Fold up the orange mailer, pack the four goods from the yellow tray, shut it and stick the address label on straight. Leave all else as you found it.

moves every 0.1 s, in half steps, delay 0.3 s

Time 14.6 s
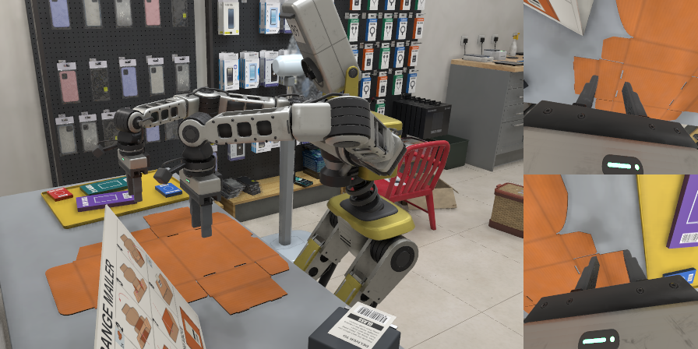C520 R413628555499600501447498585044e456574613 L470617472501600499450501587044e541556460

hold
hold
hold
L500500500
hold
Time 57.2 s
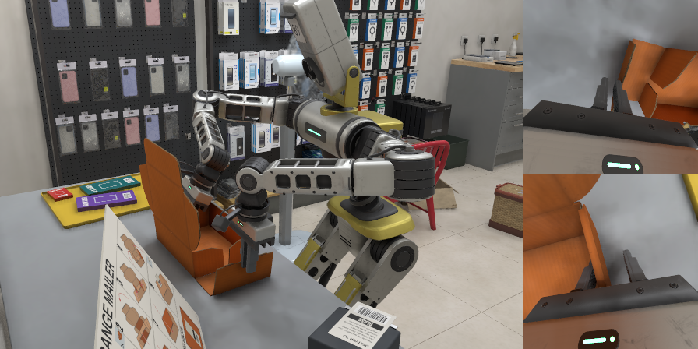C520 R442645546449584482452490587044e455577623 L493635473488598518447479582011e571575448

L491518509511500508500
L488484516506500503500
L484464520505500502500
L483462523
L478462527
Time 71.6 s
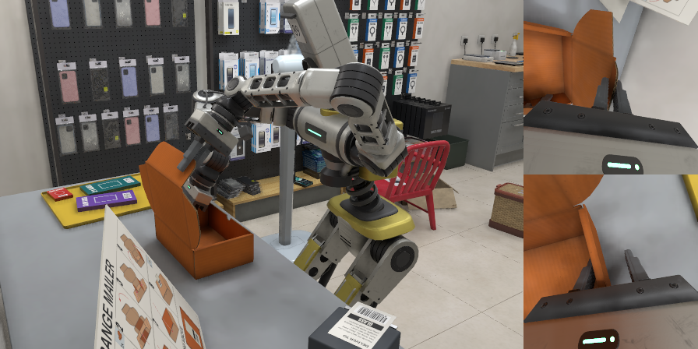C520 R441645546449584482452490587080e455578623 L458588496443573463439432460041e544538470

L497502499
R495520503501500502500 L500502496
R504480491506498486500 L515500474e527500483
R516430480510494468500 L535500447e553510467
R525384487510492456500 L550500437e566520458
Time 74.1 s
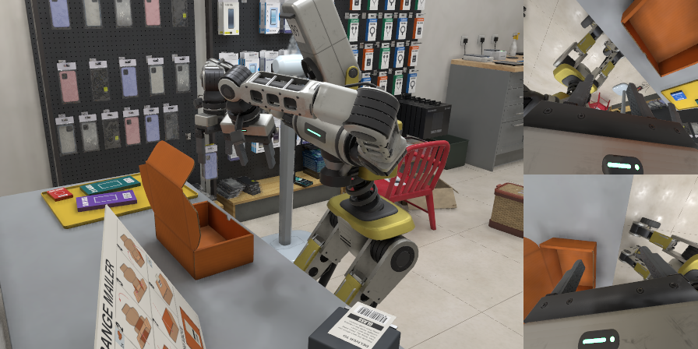C520 R468604571500600500561500579100e463555643 L500589518529589536413509548060e546547462

hold
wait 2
L502500499
hold
L503500501
hold
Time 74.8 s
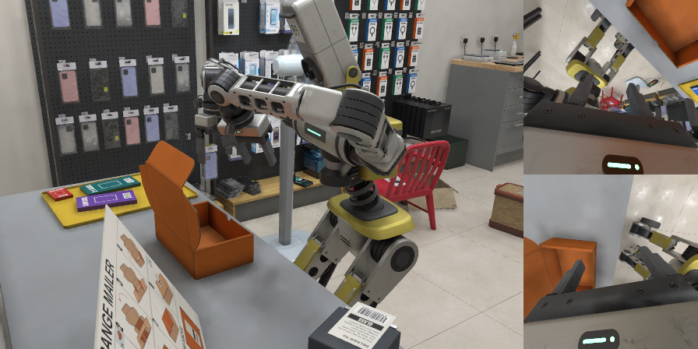C520 R468604571500600500561500579100e463555643 L500589519534587536416511552060e544548463

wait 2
B500500501
B500500505
B500500511
B500500517
B500500524
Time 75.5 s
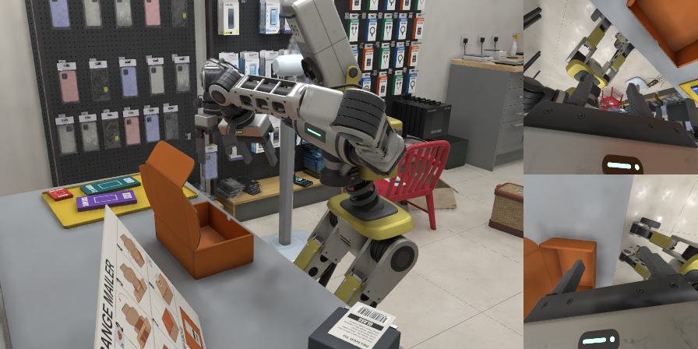C520 R468604571500600500561500579100e463555642 L501589519533587537415511552060e545548463

B500500530
L501500497 B500500536
R501500497 B500500541
B500500547
B500500552
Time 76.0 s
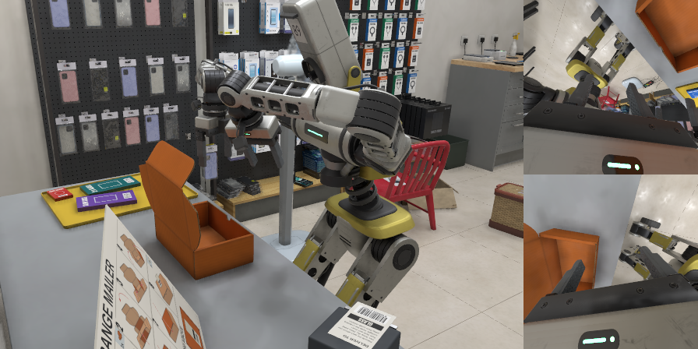C520 R469604563500600500554500584100e457555632 L506589514530587539411511545060e556548461

B500500557
B500500562
B500500566
B500500570
B500500573
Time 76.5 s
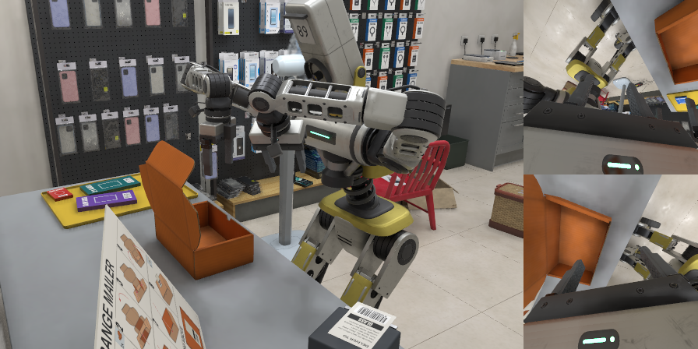C520 R475604543500600500534500594100e448555610 L521589503521587545404511525060e580548462

B501500576
B501500579
B500500582
L503500501 B500500583
B500500584
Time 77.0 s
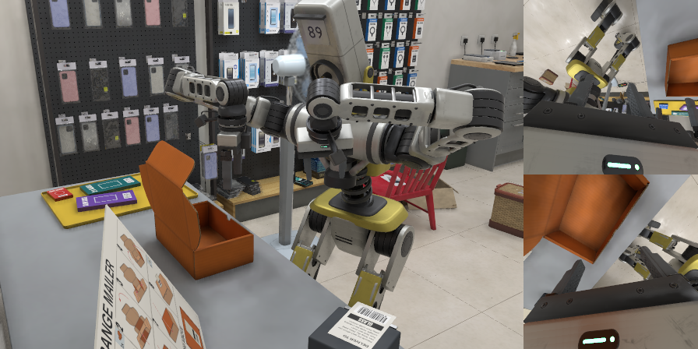C520 R488604520500600500507500600100e444555577 L543589495508587549401511497060e611548471

B500500585
B500500586
B500500586
B500500585
B500500584
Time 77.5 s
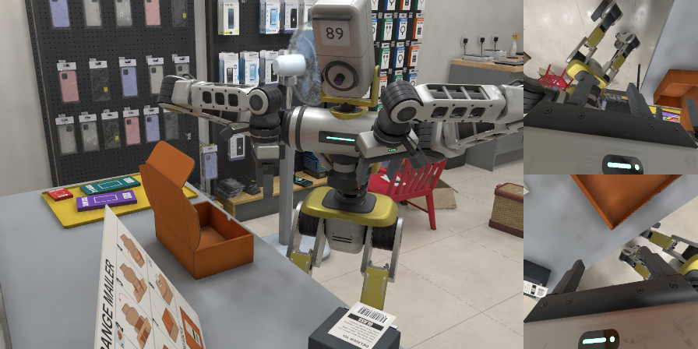C520 R507604501500600500479500598100e450555539 L568589493494587549406511469060e642548492

B500500583
B501500581
B501500578
B500500575
B500500573
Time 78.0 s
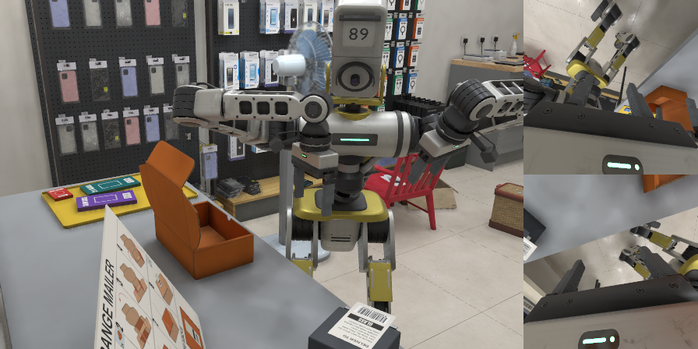C520 R537604487500600500446500584100e467555506 L596589500477587544422510439060e665548521

B500500569
L499500498 B500500565
B500500560
B500500556
B500500551
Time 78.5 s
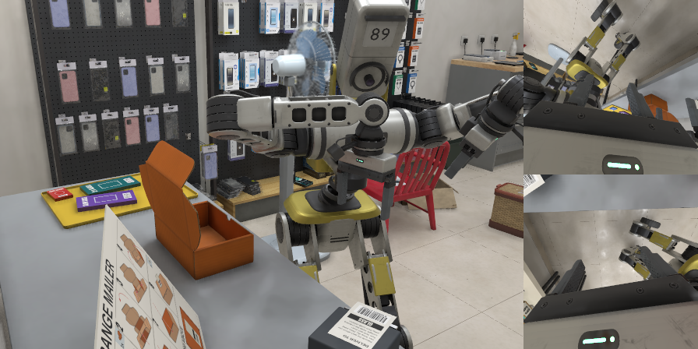C520 R562604483500600500426500567100e490555484 L616589511466587536441511420060e676548550

B500500545
B500500540
B500500534
B500500528
L499500498 B500500522
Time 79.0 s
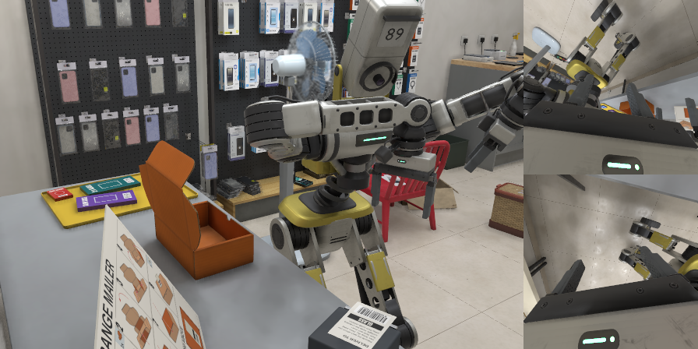C520 R578604484500600500416500554100e508555472 L626589521461587530455511411060e679548571

R497500499 B500500516
B500500510
hold
B495500497
B486500491
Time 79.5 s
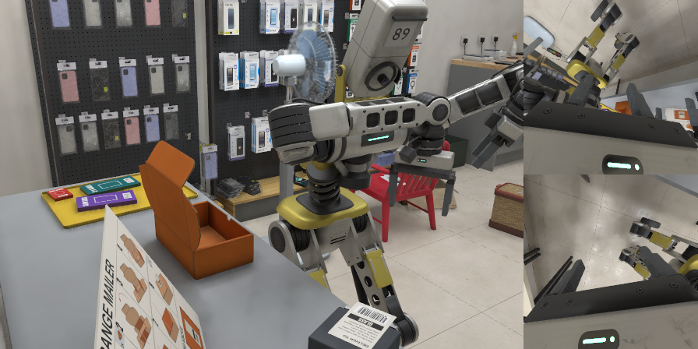C520 R586604486500600500411500546100e516555468 L631589527458587526464511407060e679548580

B475500485
B465501480
L498498501 B456501475
B449501470
B443502466
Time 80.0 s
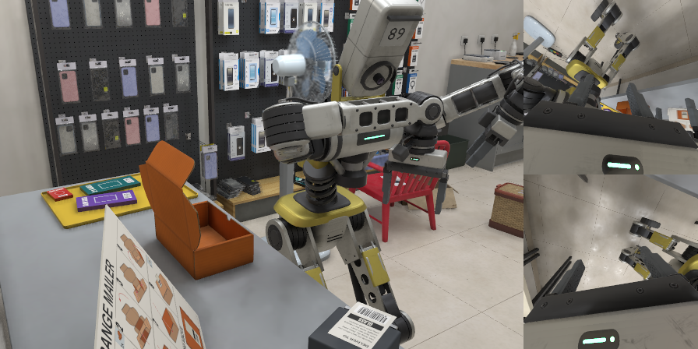C520 R579604491500600500413500549100e507555478 L625589531459587528461511409060e674548583

R498500501 L498500501 B439502463
B435502461
B432502460
B431503460
B432503460
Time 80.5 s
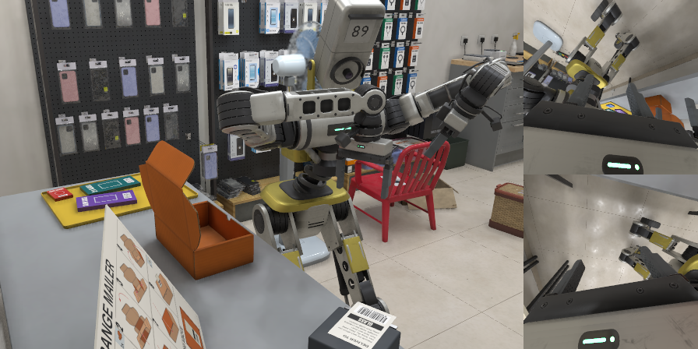C520 R554604516500600500419500559100e479555513 L605589550463587533450511414060e658548596

B434503460
B437502462
B442502465
B448501469
B455501474
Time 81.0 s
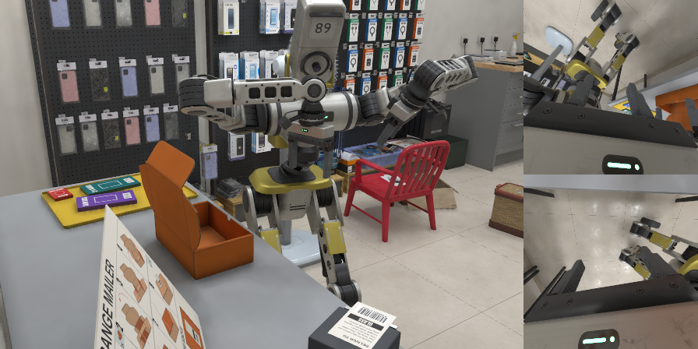C520 R527604550500600500429501570100e453555558 L582589576468587538437511423060e643548613

B463501479
B473501484
B482500489
B492500495
R501500497
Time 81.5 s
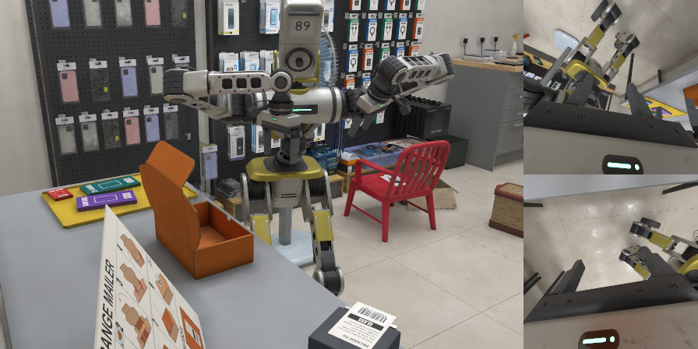C520 R512604576500600499437501577100e440555588 L570589596472587541430511430060e634548625

hold
hold
hold
hold
hold
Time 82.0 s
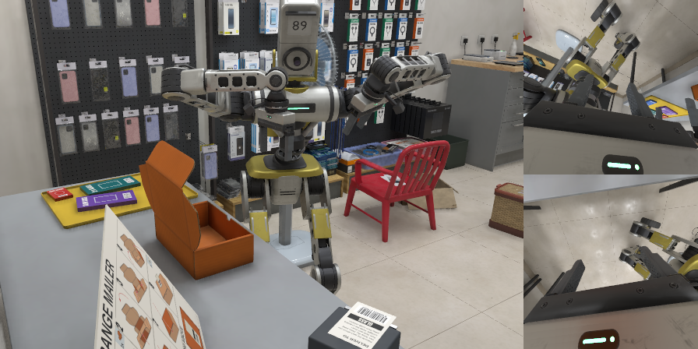C520 R511604578500600500438500578100e440555591 L568589598473587541429511430060e634548626

R446514497
R391528495
R365534493
R369532493
R372532494e414548585
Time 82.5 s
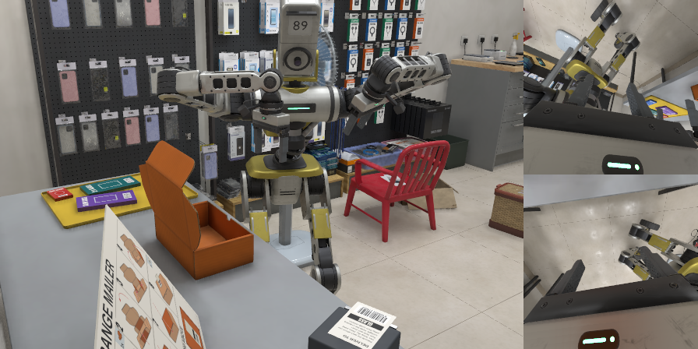C520 R496608578501600500438501578100e429560596 L568589598473587541429511430060e634548627

R370532495e427548589
R369532493501502502500e439550589
R369534493e449550591
R369532493
R368532496
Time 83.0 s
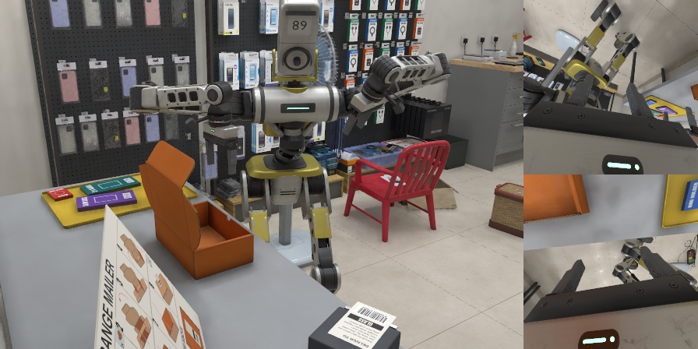C520 R461617576501600500438501579100e407574619 L568589598473587541429511430060e634548627

R371530510
R375528529
R381524553
R389520573e499546605
R397518583e507534607
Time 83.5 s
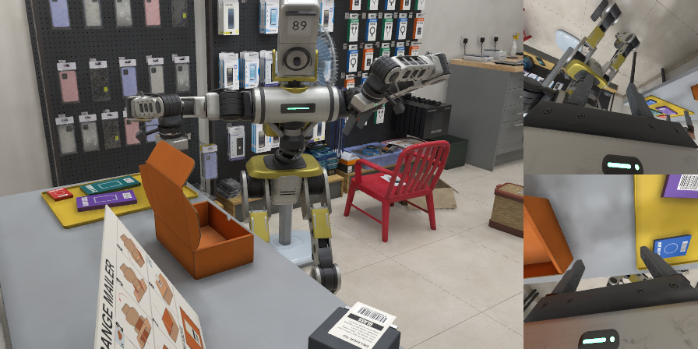C520 R430624578501600500438500579100e399585642 L568589598473587541429511430060e634548627

R400518585e513498609
R399516586501502502500e518472601
R396514585e523476590
R398514584
R399516583
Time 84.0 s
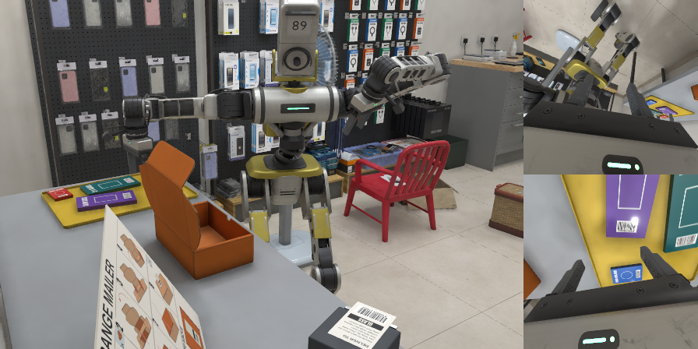C520 R402629600500600500439500579100e402589671 L568589598473587541429511430060e634548627

R407514577
R422514567e516506530
R455508538 Le500502500
R484504513e502504504
Re500496500
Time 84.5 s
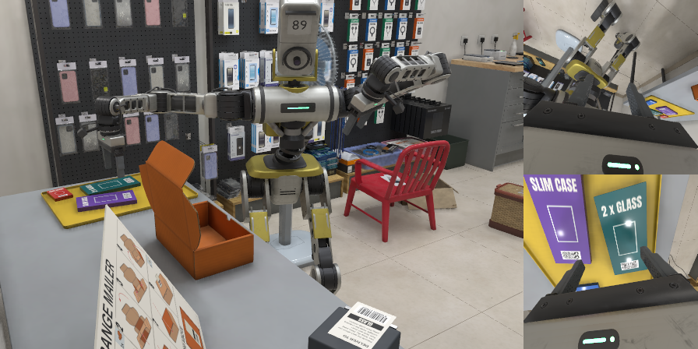C520 R375633622500600500439500579100e407588685 L568589598473587541429511430060e634547626

hold
hold
hold
hold
R501498497
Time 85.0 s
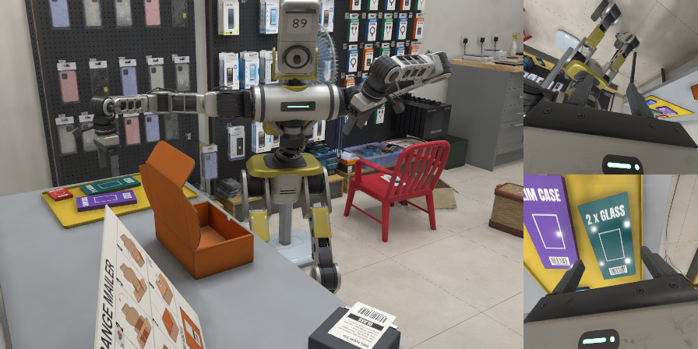C520 R374634623500600500439500579100e408588686 L568589598473587541429511430060e634547626

hold
R501500497
hold
hold
hold
R490534498e498516496 Le498508501
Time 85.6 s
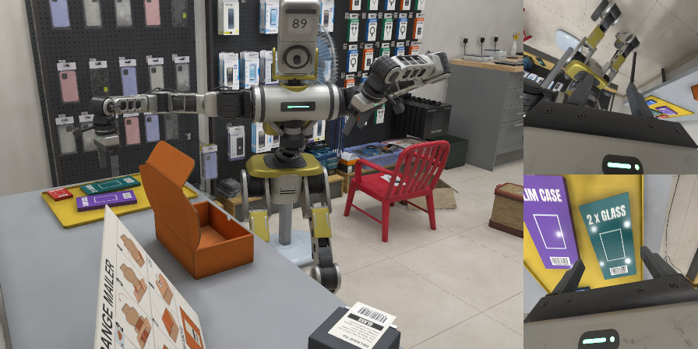C520 R374634622500600500439500579100e408588686 L568589598473587541429511430060e634547626

R480568497e498524492
R485568497
R495548498
R500528500
hold
hold
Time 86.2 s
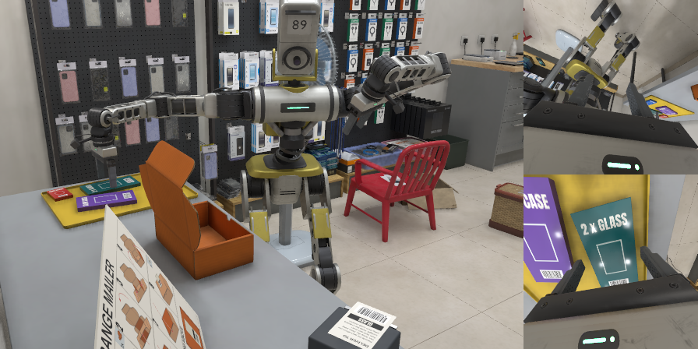C520 R372645622500600500439500579100e407591684 L568589598473587541429511430060e634547626

hold
hold
hold
R499500503
hold
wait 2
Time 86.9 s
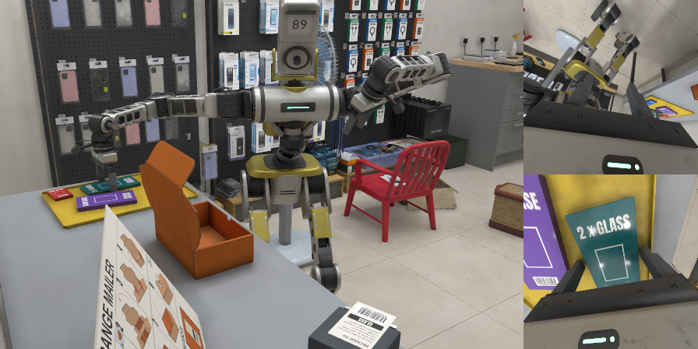C520 R372648622500600500439500579100e407591685 L568589598473587541429511430060e634547626

R500500500500500500460
R500500500500500500460
R500500500500500500460
R500500500500500500490
R504470498500500500490
R506420494500500500490e496486497
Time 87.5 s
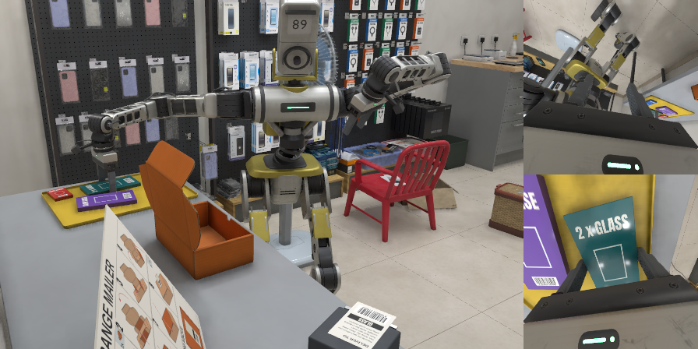C520 R372648622500600500439500579087e407591685 L568589598473587541429511430060e634547626

R527398479500510500500e493470490
R560418452500530500500e488464482
R585450430500548500500e483458468
R599476422502560499500e481468456 Le498500501
R603488417499566498500
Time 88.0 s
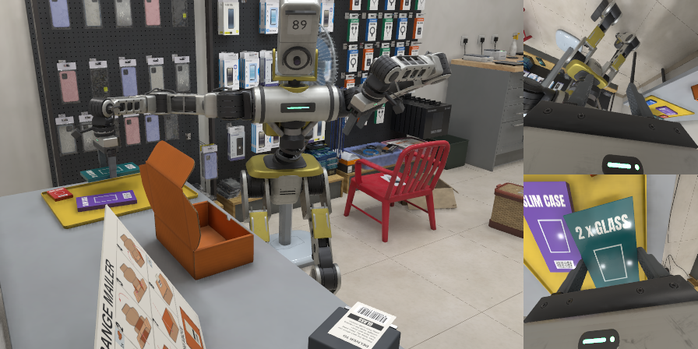C520 R378630617499600500447500585087e406586683 L568589598473587541429511430060e634547626

R605494417499568498500
R603492417499570498500
R604492419499570498500
R603492417498570501500
R601492414500570500500
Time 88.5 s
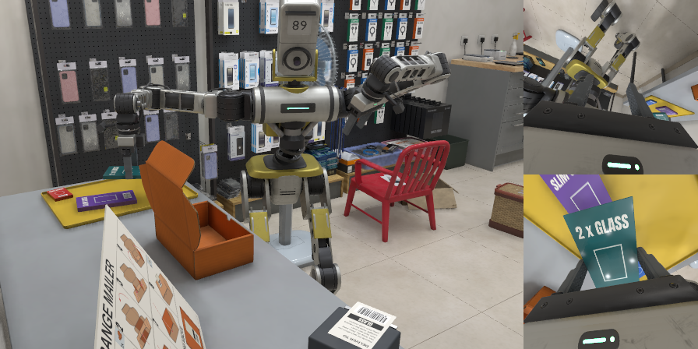C520 R405626595500600501505499600087e400581666 L568589598473587541429511430060e634547627

R596494412499570498500
R590496406499570498500
R582498399498564501500
R575500394498556501500e542506375 Le500502500
R570500390498540501500e553500383
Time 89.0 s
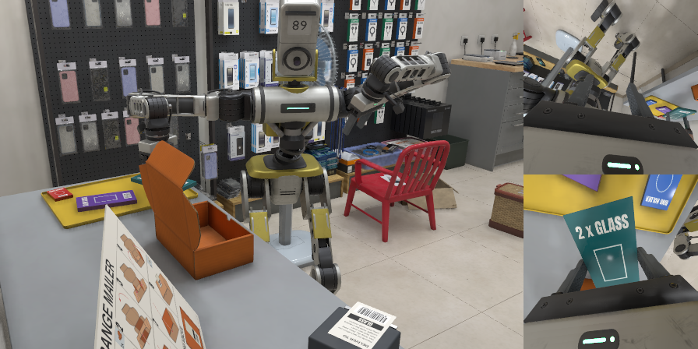C520 R432624572500600501564499577087e400582635 L568589598473587541429511430060e634547627

R568498386498520501500e564500386
R567500387e576498396
R565502388
R559500398
R552500411
